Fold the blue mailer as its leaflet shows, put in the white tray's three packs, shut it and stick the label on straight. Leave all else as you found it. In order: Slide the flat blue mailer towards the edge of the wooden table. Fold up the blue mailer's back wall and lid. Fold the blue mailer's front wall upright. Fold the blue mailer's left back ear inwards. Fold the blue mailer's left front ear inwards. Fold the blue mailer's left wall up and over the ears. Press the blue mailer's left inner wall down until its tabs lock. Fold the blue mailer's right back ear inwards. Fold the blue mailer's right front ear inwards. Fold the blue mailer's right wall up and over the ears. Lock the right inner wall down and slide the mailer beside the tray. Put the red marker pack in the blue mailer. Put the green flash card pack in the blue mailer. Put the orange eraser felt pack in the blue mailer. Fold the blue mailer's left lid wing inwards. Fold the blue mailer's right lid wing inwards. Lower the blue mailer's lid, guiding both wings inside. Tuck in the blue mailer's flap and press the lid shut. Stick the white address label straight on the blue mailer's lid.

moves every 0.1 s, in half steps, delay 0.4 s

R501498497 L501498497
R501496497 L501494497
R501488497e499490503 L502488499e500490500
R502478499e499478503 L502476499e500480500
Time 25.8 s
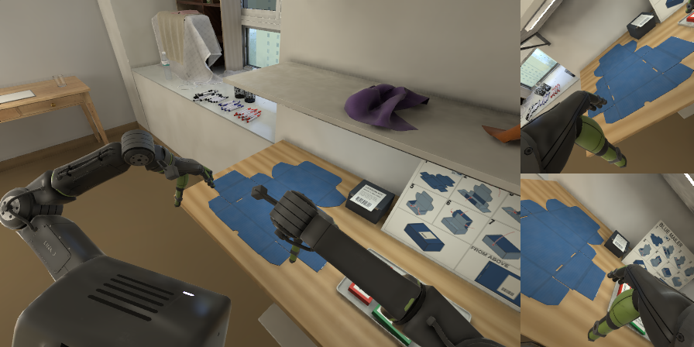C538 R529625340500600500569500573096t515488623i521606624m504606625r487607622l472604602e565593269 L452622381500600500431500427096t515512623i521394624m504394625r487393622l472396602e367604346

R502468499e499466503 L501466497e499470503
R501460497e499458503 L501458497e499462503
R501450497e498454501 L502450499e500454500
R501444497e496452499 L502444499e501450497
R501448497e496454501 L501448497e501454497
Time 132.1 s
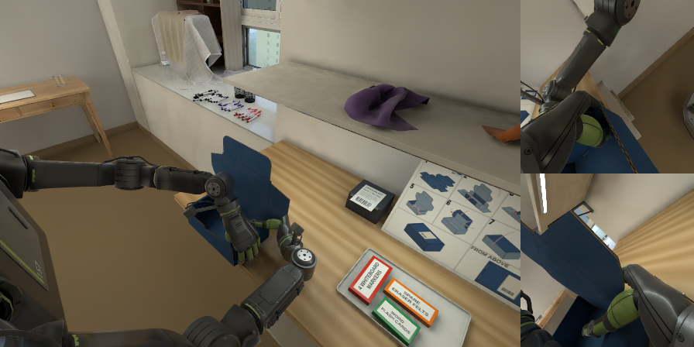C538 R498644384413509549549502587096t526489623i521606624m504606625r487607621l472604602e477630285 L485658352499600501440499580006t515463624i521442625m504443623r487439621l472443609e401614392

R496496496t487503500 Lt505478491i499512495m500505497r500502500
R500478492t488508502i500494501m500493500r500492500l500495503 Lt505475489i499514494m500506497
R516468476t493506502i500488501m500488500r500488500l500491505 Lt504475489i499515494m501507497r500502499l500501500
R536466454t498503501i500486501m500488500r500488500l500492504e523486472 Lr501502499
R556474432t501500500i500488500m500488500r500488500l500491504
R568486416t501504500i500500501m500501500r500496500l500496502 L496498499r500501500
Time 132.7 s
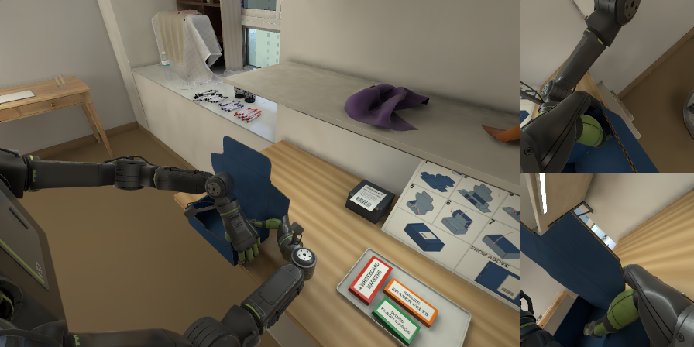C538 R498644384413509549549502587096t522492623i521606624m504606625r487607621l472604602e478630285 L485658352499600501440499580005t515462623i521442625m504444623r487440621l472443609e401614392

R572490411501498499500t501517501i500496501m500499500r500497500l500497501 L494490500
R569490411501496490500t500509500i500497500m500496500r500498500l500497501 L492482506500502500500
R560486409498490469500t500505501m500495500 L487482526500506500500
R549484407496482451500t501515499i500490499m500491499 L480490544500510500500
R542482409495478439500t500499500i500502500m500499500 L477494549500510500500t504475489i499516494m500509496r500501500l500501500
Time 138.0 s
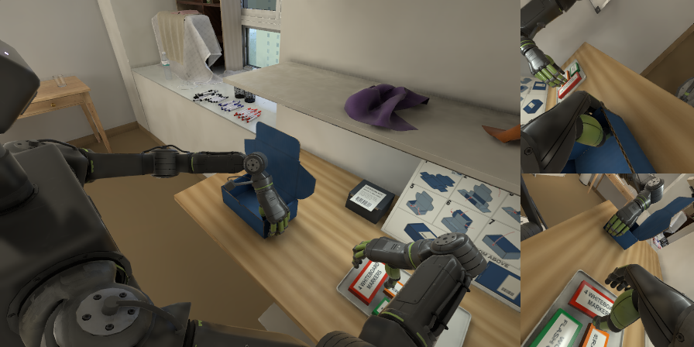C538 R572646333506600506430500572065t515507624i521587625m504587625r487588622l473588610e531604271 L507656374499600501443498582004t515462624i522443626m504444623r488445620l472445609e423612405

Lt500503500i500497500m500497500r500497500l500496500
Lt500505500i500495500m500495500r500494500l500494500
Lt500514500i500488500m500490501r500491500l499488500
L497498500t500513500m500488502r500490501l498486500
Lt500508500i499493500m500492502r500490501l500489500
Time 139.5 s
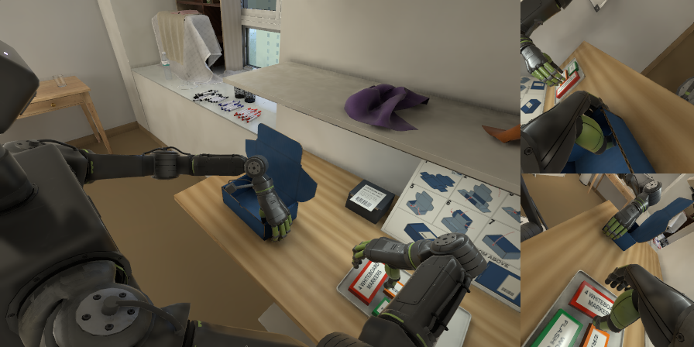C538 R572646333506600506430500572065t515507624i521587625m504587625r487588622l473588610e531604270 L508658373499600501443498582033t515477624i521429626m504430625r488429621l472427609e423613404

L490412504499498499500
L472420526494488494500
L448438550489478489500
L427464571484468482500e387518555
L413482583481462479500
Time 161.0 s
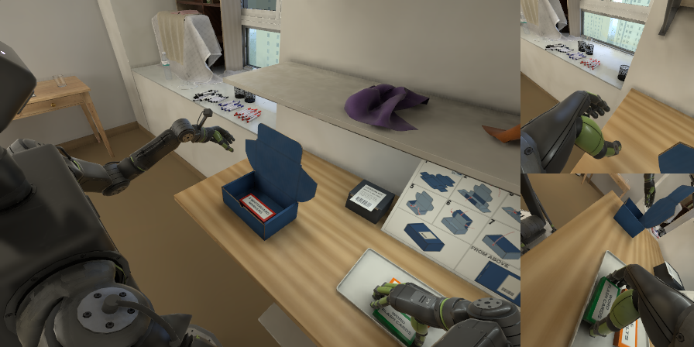C538 R581657310507600505437500578090t515493624i521600626m504597625r488597621l473596606e530602257 L469631465572569506508500400060t515491624i521416626m504416625r487415621l472413609e374631406

Rt499513501r500496501
R499494499
R497472500
R494448503e506478489
R480434517e503476480
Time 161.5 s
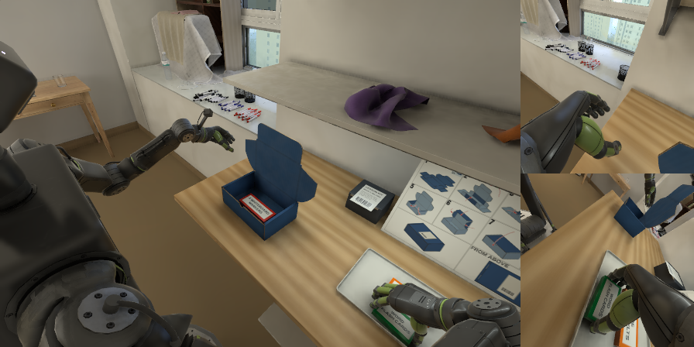C538 R581657310507600505437500578086t515497625i521599626m504598625r488597621l472595607e530602257 L469631465572569506508500400060t515491624i521416626m504416625r487415621l472413609e374631406

R461432534e500482477
R435448554
R416468571
R409478579500498500500
R407478580
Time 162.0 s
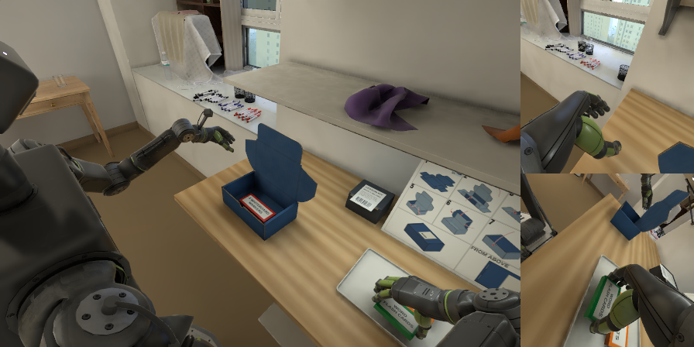C538 R579649311507600505437500578086t515497625i521599626m504598625r488598622l472594607e531598254 L469631465572569506508500400060t515491624i521416626m504416625r487415621l472413609e374631406

R407478580501498501500
R407478580e504506527
R407478580501498501500e507504538
R409478579t498513501r500497500
R410480580
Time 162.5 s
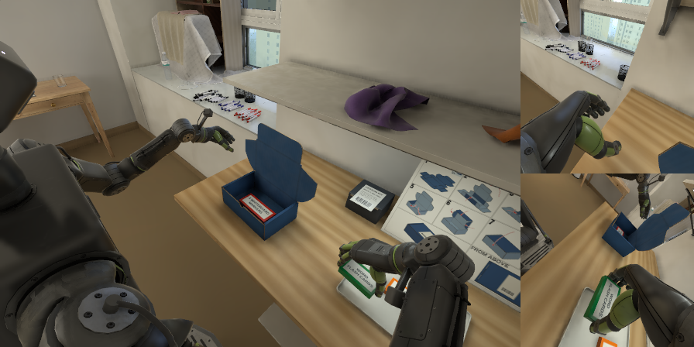C538 R558640330507600505437501577086t515497625i521599626m504598625r488598622l472594607e530599251 L469631465572569506508500400060t515491624i521416626m504416625r487415621l472413609e374631406

R413482583501498499500
R417484587
R420490590501498501500
R424494594
R430498597e485500598
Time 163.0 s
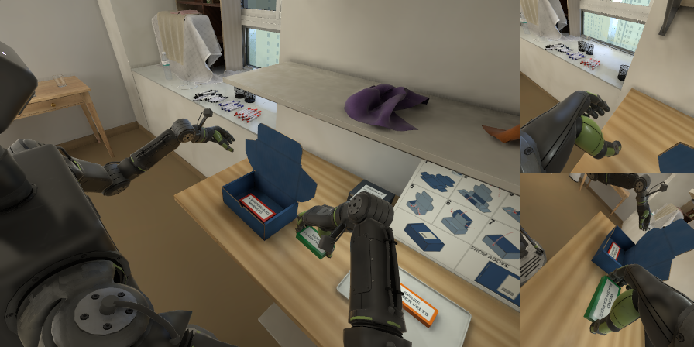C538 R534635352507600505436501577086t515497625i521599626m504598625r488598622l472595607e531601262 L469631465572569506508500400060t515491624i521416626m504416625r487415621l472413609e374631406

R431498598
R431500598
R433506597
R440514587501498499500
R461540557
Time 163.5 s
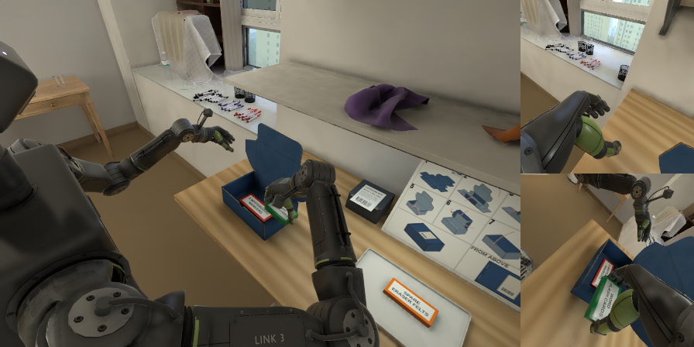C538 R512633377506600505435500576086t514497625i521599626m504598625r488598621l472595607e529603286 L469631465572569506508500400060t515491624i521416626m504416625r487415621l472413609e374631406

R482564527
R496568504
R501556496
R501546496
R499536496
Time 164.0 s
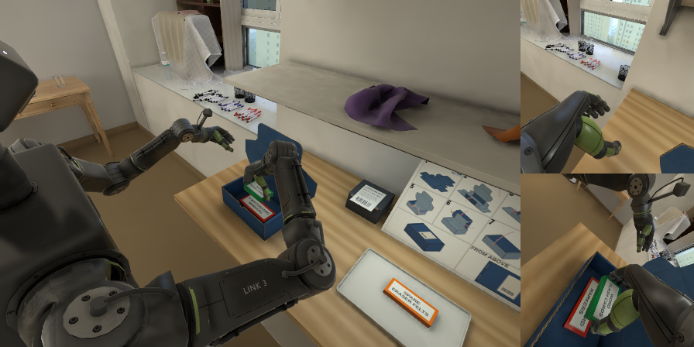C538 R496637402507600505434501575086t514497625i521599626m504598625r488598621l472595607e519604310 L469631465572569506508500400060t515491624i521416626m504416625r487415621l472413609e374631406

R499520496
hold
hold
hold
hold
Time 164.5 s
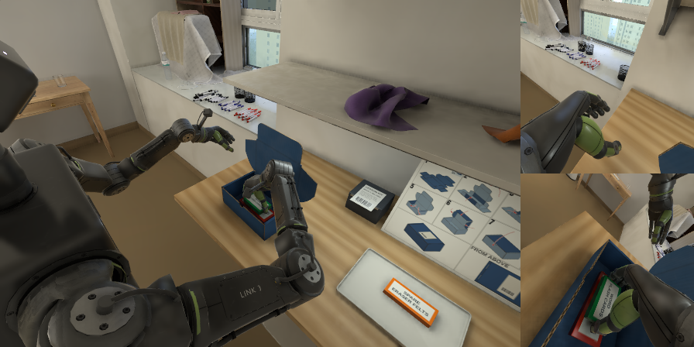C538 R496653403507600505434500575086t514497625i521599626m504598625r488598621l472595607e516611309 L469631465572569506508500400060t515491624i521416626m504416625r487415621l472413609e374631406

hold
hold
R501500496
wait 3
Rt500506501i500498501m500497500r500498500l500501500
Rt501500500i500499500m500499500r500499500l500501500
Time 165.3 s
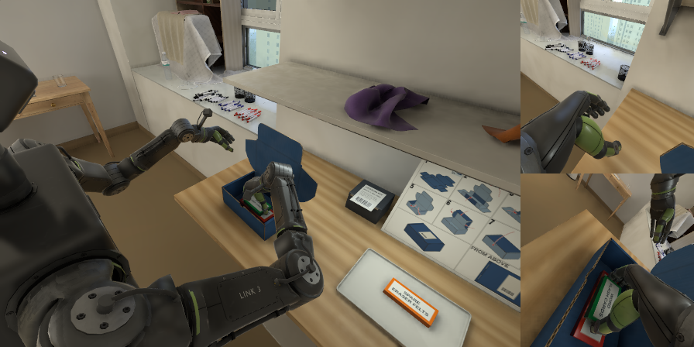C538 R496654402507600506434500575086t514497625i521599626m504598625r488598621l472595607e516612309 L469631465572569506508500400060t515491624i521416626m504416625r487415621l472413609e374631406

Rt500498500i500501500m500502500r500502500l500502499
Rt500496500i500503499m500504500r500503500l500503499
Rt500494499i500505498m500507500r500506500l500508496
Rt500494499i500505498r500506500
Rt500497499i500505498l500506497
Ri500505498
Ri501506498
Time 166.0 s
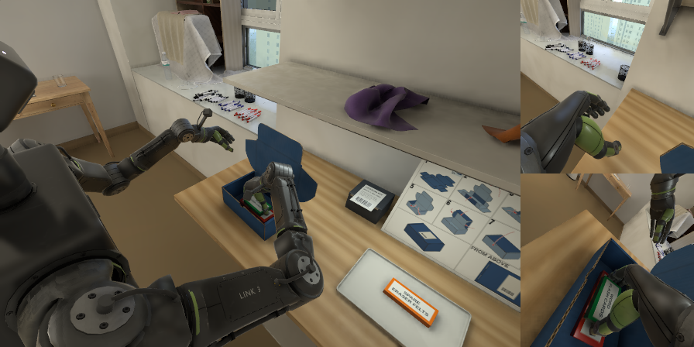C538 R496654402507600506434500575092t514494624i521601626m504600625r488600621l472596607e516612309 L469631465572569506508500400060t515491624i521416626m504416625r487415621l472413609e374631406

hold
Ri500503499
Rt501500500i500498500
Ri500497501
hold
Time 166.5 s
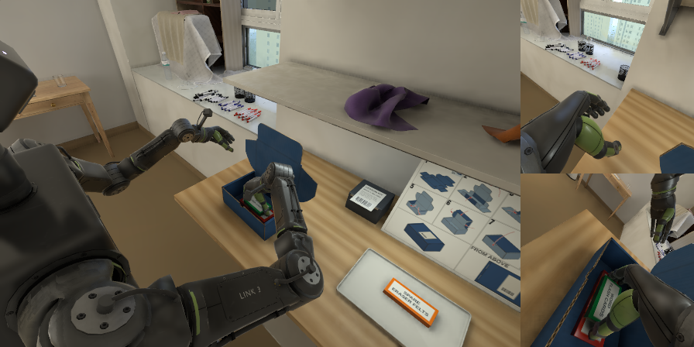C538 R496654402507600506434500575096t515489623i521606624m503605625r487605621l472604603e516612309 L469631465572569506508500400060t515491624i521416626m504416625r487415621l472413609e374631406

hold
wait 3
R500486497
R500464497e509480503
R503436494e516466504
R504412490500502500500
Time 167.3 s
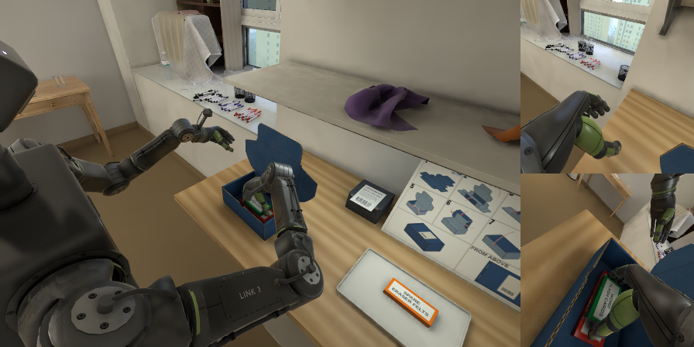C538 R496654402507600506434500575096t515489623i521605624m504605625r487605621l472604603e516612309 L469631465572569506508500400060t515491624i521416626m504416625r487415621l472413609e374631406

R517418469500508500500t500516501i500485501m500487500r500487500l500491505
R539448435500518500500i500484501
R557476410499526501500m500488500r500488500l500490505
R563488402500528503500r500495500
R563492402500526500500t499503500i500498500r500497500
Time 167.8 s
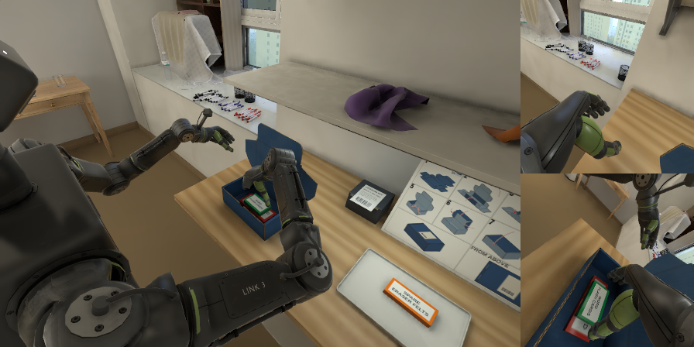C538 R497639401507600506435500576096t515489623i521605624m504605625r487605621l472604603e519606309 L469631465572569506508500400060t515491624i521416626m504416625r487415621l472413609e374631406

R561496403500528500500t499500500i500499500m500498500r500498500
R566498408500530500500
R574500413499532501500t500499500e509484402
R583504422497536500500
R589510430499540499500
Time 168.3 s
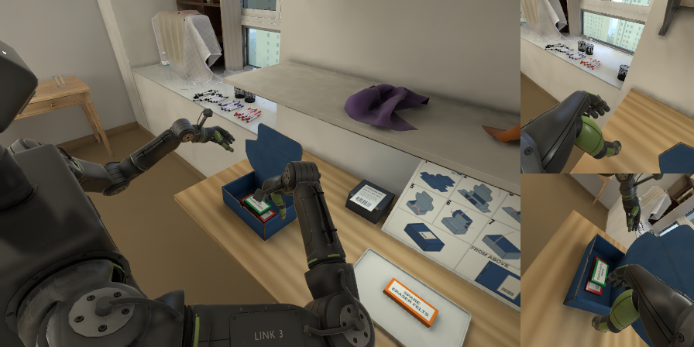C538 R513634377508600504455500589069t515506624i521589625m504591625r488590621l472592608e529605285 L469631465572569506508500400060t515491624i521416626m504416625r487415621l472413609e374631406

R593514437500542500500
R597516441500544500500
R599516445499546499500
R596516446499546499500
R596516446500546500500
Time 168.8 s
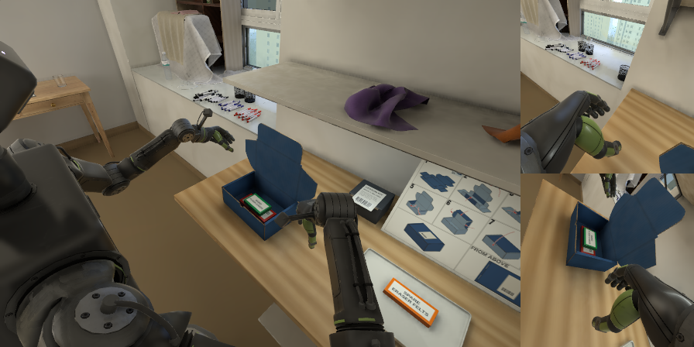C538 R535635356509600501488500599069t515505624i521588625m504589625r488589621l472592608e531601259 L469631465572569506508500400060t515491624i521416626m504416625r487415621l472413609e374631406

R597514444501546499500
R599514443500546497500
R597516444499546499500
R596514445499546499500e503494503
R593514448500544497500
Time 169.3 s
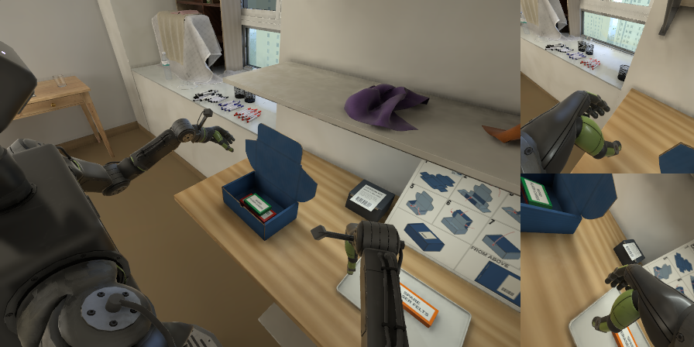C538 R562640340508600497531500595069t515505624i521588625m504589625r488589621l472592608e528599247 L469631465572569506508500400060t515491624i521416626m504416625r487415621l472413609e374631406

R582510454500538497500
R561510464500528500500
R535504479500516500500
R513500493
R500496500500502497500
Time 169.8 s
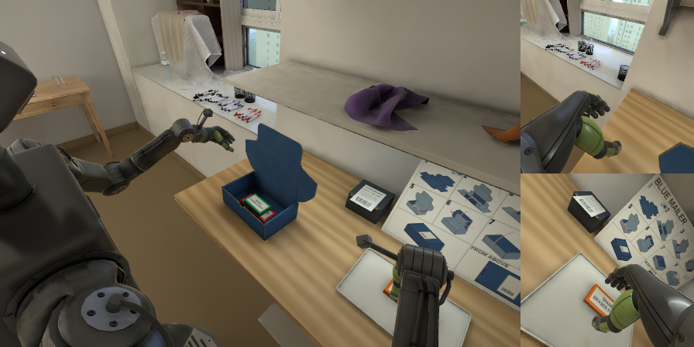C538 R589645325506600494567500574069t515505624i521588625m504589625r488589621l472592608e528598245 L469631465572569506508500400060t515491624i521416626m504416625r487415621l472413609e374631406

hold
hold
hold
hold
hold
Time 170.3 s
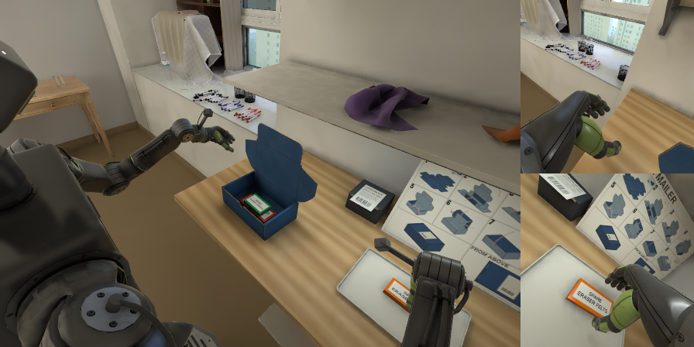C538 R596646322506600494575500566069t515505624i521588625m504589625r488589621l472592608e529599247 L469631465572569506508500400060t515491624i521416626m504416625r487415621l472413609e374631406

R496496501
hold
R496496501
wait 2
R497518503
R497536503
R497544503
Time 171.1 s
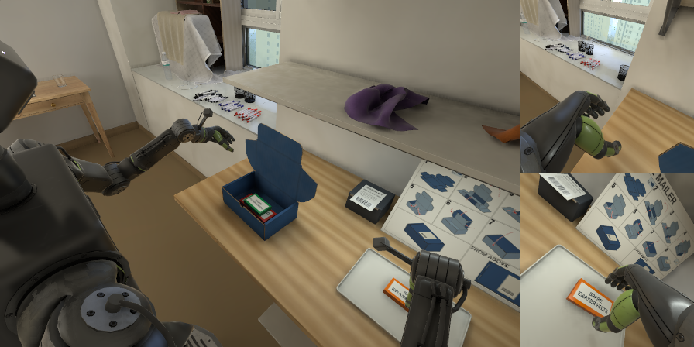C538 R596646322506600493575500566069t515505624i521588625m504589625r488589621l472592608e529599247 L469631465572569506508500400060t515491624i521416626m504416625r487415621l472413609e374631406

R497540500t500506500i500494500m500494500r500494500l500494501
R497526500t500512500i500488500m500488500r500488500l500487501
R499510499m500488500r500488500
R497500500t500503500i500499500m500499500r500495500l500496500
R497500500t501507500i500498500m500501500r500497500l500498500
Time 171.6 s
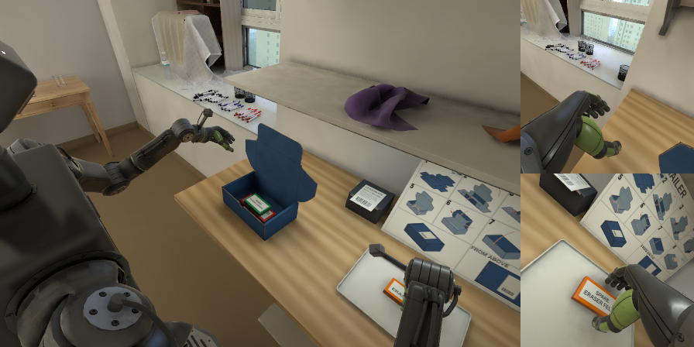C538 R595654323506600493575500566068t515505624i521588625m504589625r488589621l472591608e528601249 L469631465572569506508500400060t515491624i521416626m504416625r487415621l472413609e374631406

Rt501513498i499495499m500499499r500499500
Rt501514498i499493499r500498500
Rt500514498i500491499m500495500l500497500
Ri500490499r500497500l500497500
hold
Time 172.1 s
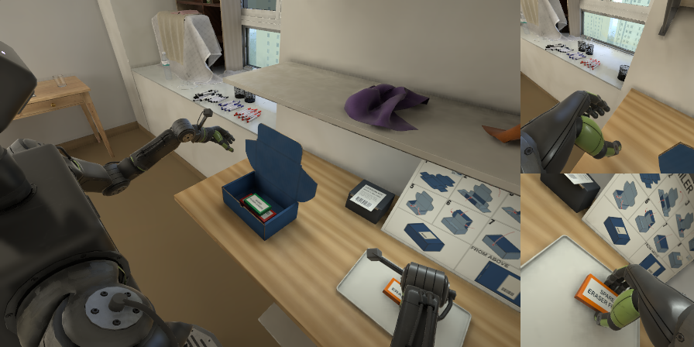C538 R595657323506600494575500566050t515515625i521579625m504581625r488578622l473579609e528603249 L469631465572569506508500400060t515491624i521416626m504416625r487415621l472413609e374631406

hold
R497474500i500492499
R494448503
R477432511t500512498
R455432523i500493499m501497499
R425448539t499511498
R403468550e503496503
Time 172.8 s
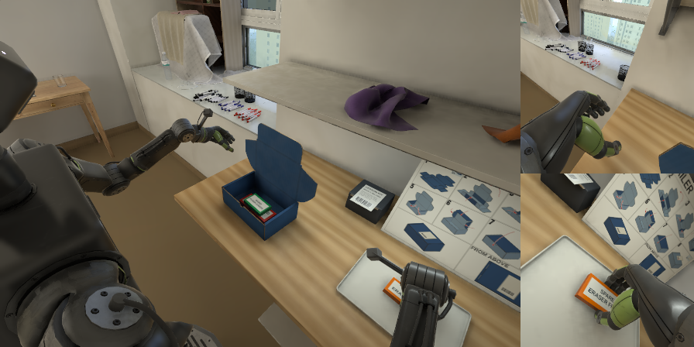C538 R595656323506600493575500566047t515516624i521578625m504579625r487578622l473575609e528602249 L469631465572569506508500400060t515491624i521416626m504416625r487415621l472413609e374631406

R393480555e503502511
R392480556t500513498e504508524
R392482556
R392482556t500514498i500493499r501497499
R390480555
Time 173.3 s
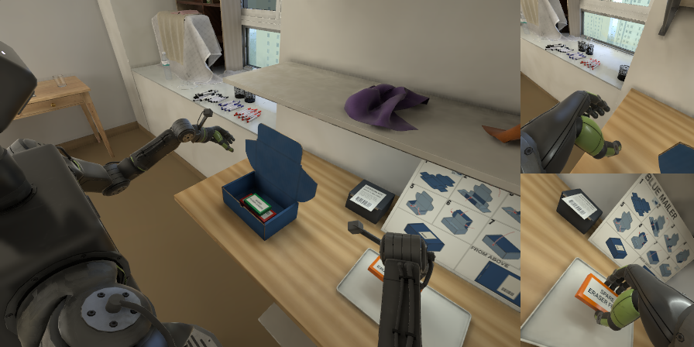C538 R581642331506600494575500566047t515516624i521578625m504578625r487578622l473575609e529599247 L469631465572569506508500400060t515491624i521416626m504416625r487415621l472413609e374631406

R393480555
R394480556
R394482559e501514588
R399486566e495512599
R406488576e485512609
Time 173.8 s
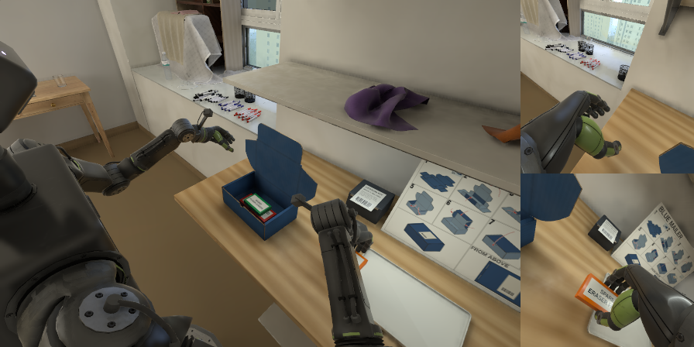C538 R551637346506600494575499566047t515516624i521578625m504578625r488578621l473575609e530603257 L469631465572569506508500400060t515491624i521416626m504416625r487415621l472413609e374631406

R419492586
R426496593
R430500597
R433500600
R436500600t501514498m499497499r500498500e454478601
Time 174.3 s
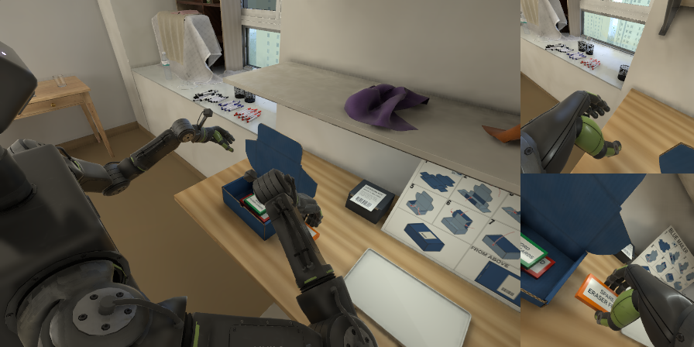C538 R524633364506600493575500566047t515516624i522578625m504578625r488578621l473575609e528607281 L469631465572569506508500400060t515491624i521416626m504416625r487415621l472413609e374631406

R437502595e457462592
R453522574e458480565
R468544550
R485554521
R496552504
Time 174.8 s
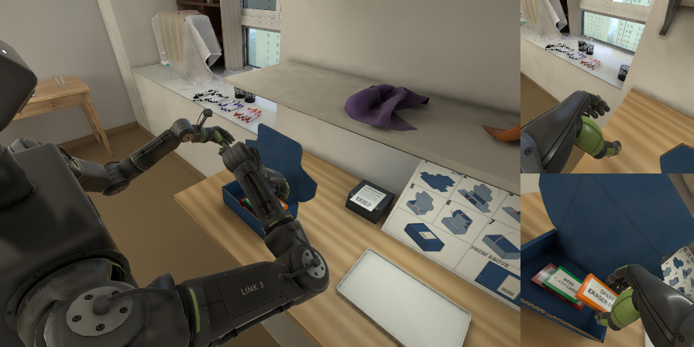C538 R504633391506600493575500566047t515516624i522578625m504578625r488578621l473575609e517606312 L469631465572569506508500400060t515491624i521416626m504416625r487415621l472413609e374631406

R501544496
R500538494
R500520497
R500504497
R500498497
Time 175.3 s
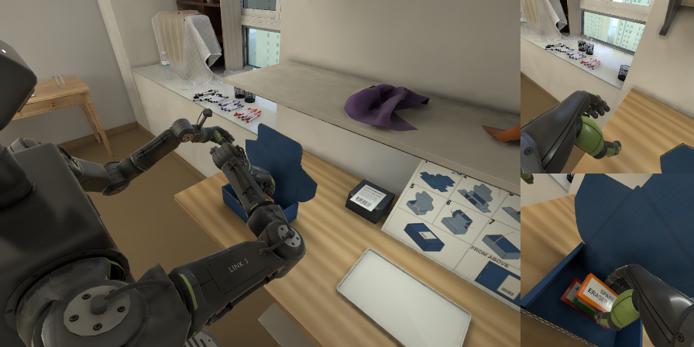C538 R497644404506600493575500566047t515516624i521578625m503578625r488578621l473575609e509607321 L469631465572569506508500400060t515491624i521416626m504416625r487415621l472413609e374631406

hold
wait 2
R501498496
R503498494
hold
hold
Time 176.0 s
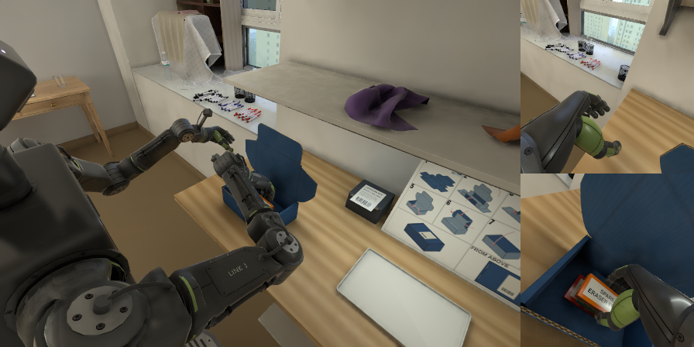C538 R497649404506600493575500566047t515516624i521578625m503578625r488578621l473575609e508610320 L469631465572569506508500400060t515491624i521416626m504416625r487415621l472413609e374631406

hold
Rt500507499i500496500m500499500r500499500
Rt500499500i500499500m500499500r500499500
Rt500498500i500502500m500502500r500502500l500502500
Rt500496500i500504500m500504500r500505500l500505500
R500500497t500490500i500511500m500511500r500512500l500512500
Rt500482500i500517500m500516500r500516500l500519497
Rt500486500i500513500r500513500l500515496
hold
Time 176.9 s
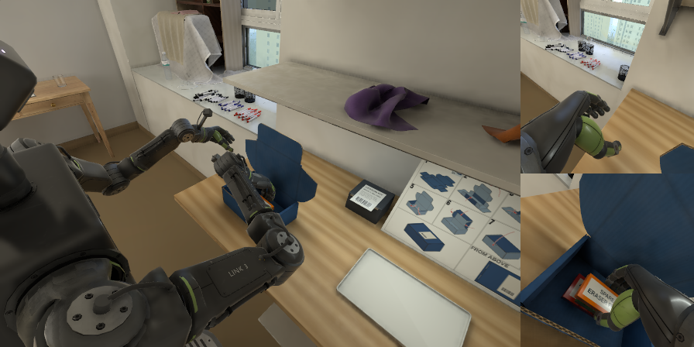C538 R497649403506600493575500566050t515514624i521579625m503579625r488578621l473576609e508610320 L469631465572569506508500400060t515491624i521416626m504416625r487415621l472413609e374631406

Rt500499500m501502500
Rl499503499
R500506497
R500522497
R501534496
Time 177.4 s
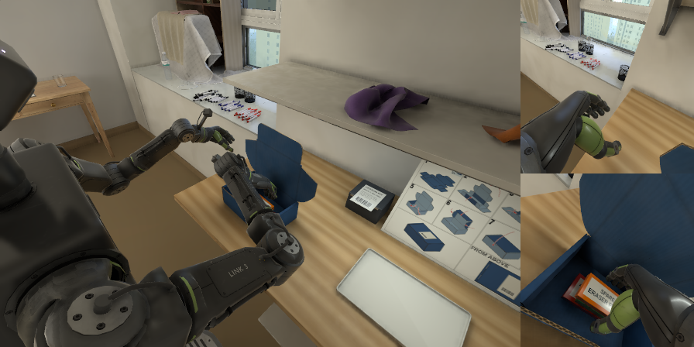C538 R497650403506600493575500566083t515497624i522596625m503596625r488596622l473594607e508610320 L469631465572569506508500400060t515491624i521416626m504416625r487415621l472413609e374631406

R501534496
R501530496e497508497
R499526496
R500518497
hold
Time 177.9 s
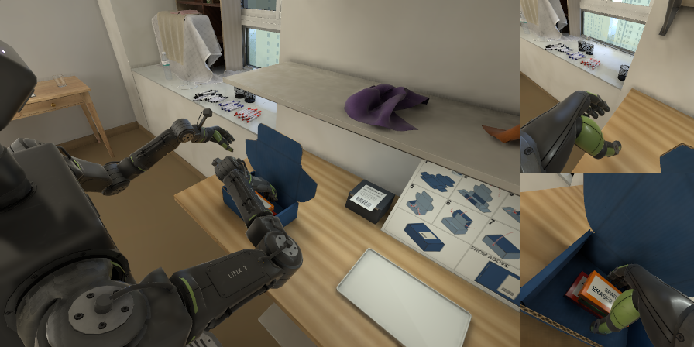C538 R497654403506600493575500566083t515498624i522596625m504596625r488596622l472597606e508612319 L469631465572569506508500400060t515491624i521416626m504416625r487415621l472413609e374631406

hold
hold
L521500507499492499500
L544502515500486497500
L568504516501482496500
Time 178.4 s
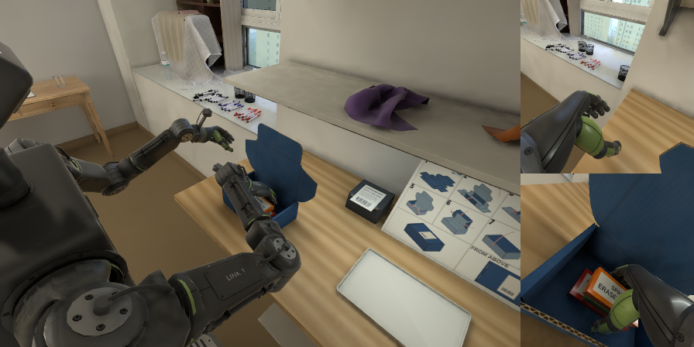C538 R497658403506600494575499566083t515497624i521596625m504596625r488596622l472597606e507613319 L468631465572569506508500400060t515491624i521416626m504416625r487415621l472413609e374631406

Ri501502500 L578504512501480496500
L564502487500486497500
Ri502502500 L541500461500494497500
Ri502503500 L515498450501494499500e510514484
Rt501502500 L497498449500492500500
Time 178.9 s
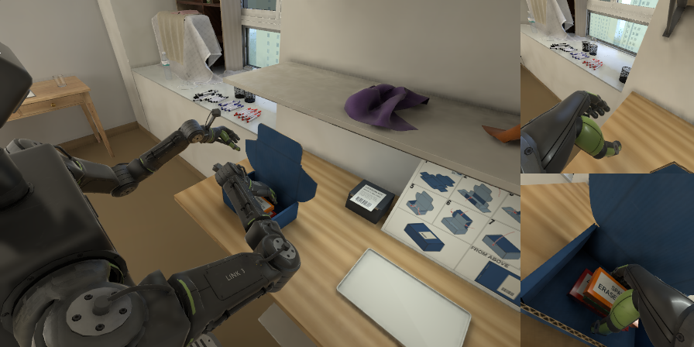C538 R497658404506600495575499566084t514497624i520595625m504596625r488596622l472597606e507613319 L477632468572568512516500401060t515491624i521416626m504416625r487415621l472413609e385632405

L480500455500492500500
Rt502502500 L477500455500492500500
L476500456500492500500t501504500
R501516493t503502501 L476496456t502505500
Rt503502501 L481492456501508501500t502506500
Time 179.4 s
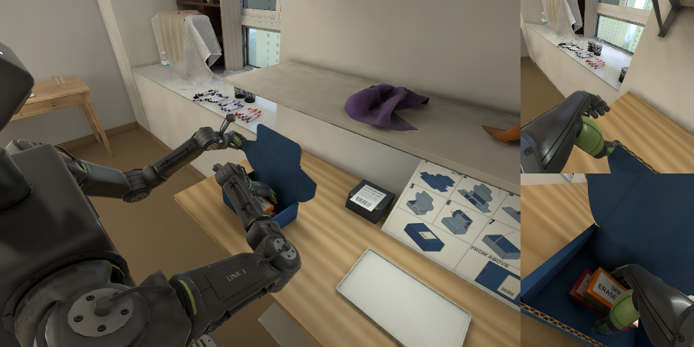C538 R497658403506600495575499566083t514497624i520595626m504596625r488596622l472597606e507613319 L486632460572567519526500403058t514489624i521416626m504416625r487415621l472413609e394634401

Rt503502501 L487488459501520501500
L503486466501536501500e459490519
L517482474504552501500t500504500
Rt503502501i501501499 L524482479504562499500
L527484481503566497500
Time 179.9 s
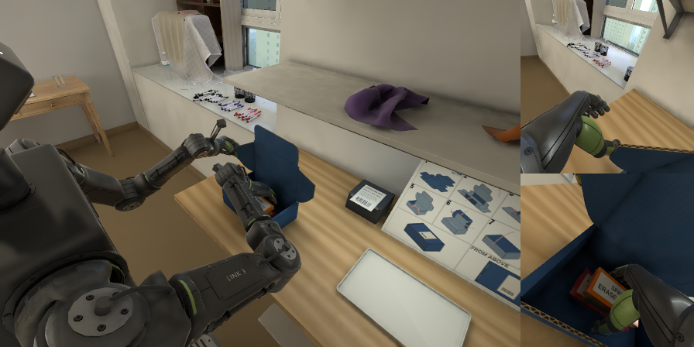C538 R497658404506600495575499566084t515497624i521597626m504596625r488596622l472597606e507613319 L479632450572566521528500404059t515489624i521416626m504416625r487415621l472413609e388639396

L530484484503566494500t500503500
Ri501501500 L531486486501566493500t500503500
L531486486500566492500
Rt503503500 L531486486499566490500
L528486486496564490500
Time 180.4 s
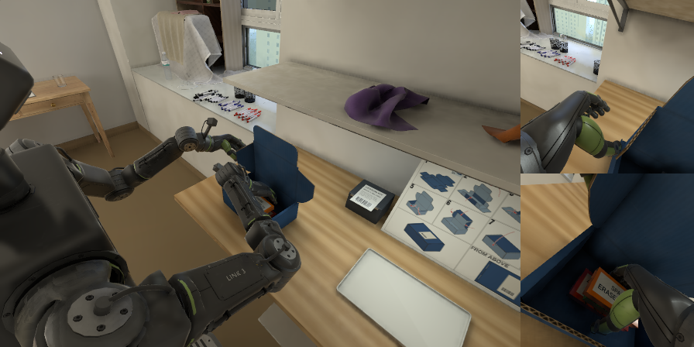C538 R497658404506600494575499566084t515497625i522597625m504596625r488596622l472597606e507613319 L483628442574566487481503402061t515491625i521416626m504416625r487415621l472413609e377633404

L527486484493562490500t503502500
Ri500500501m499500501 L524488481494552492500
L520490483496540493500t503497500i500504500m500503500r500503500l500504500
Rt504503501 L515490481496524493500t502495500
L514490480494508494500m500505500r500505500l500505500
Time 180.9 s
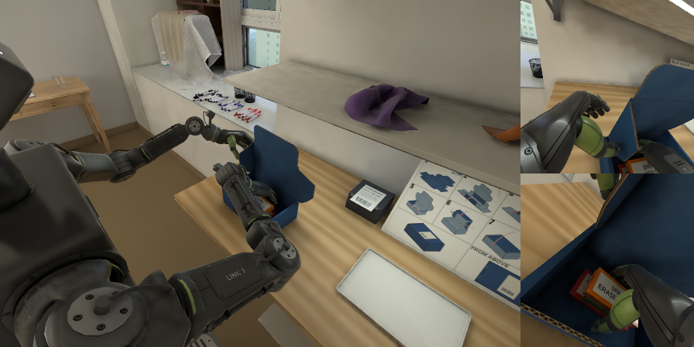C538 R497658404506600494575499566084t515497624i522597625m504596625r488596622l472597606e507613319 L490626437557561445428505431062t513492624i521416626m504416625r487415621l472413609e381622413

Ri501500500 L511494483493498499500t501495500i500504500m500504500r500504500l500503500
Rt504503501 L510496487494494500500t502495500i500505500m500505500r500505500l500505500
Rm500501500 L511496489496492501500t502495501i500505500m500504500r500504500
L511498489496492501500t503497500i500501499m500501499r500506500l500506500
Rt503502500 L508498489496492501500t503493499i500502499m500501499
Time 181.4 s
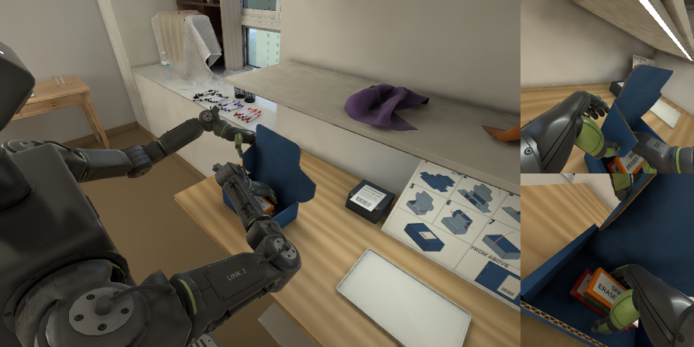C538 R497658404506600495575499566084t514497624i521596626m504596625r488596622l472597606e507613319 L494623432540554426410508457057t513491624i521419626m504419626r488418621l472417609e394618414

Rt501506501i500498500m500499500 L507498490496490501500t503494499
Rt501509501i500496500m500497500 L507498493496490501500t503493500i500504500m500503500r500503500l500503500
L508498494496488501500t502495500i500504500r500503500l500503500
Rt501508501i500497501m500498500 L508498494496486501500t502495500i500504500m500503500r500504500l500503500
Rt501507501 L507498496497486503500t502495500i500503500m500503500r500504500l500503500
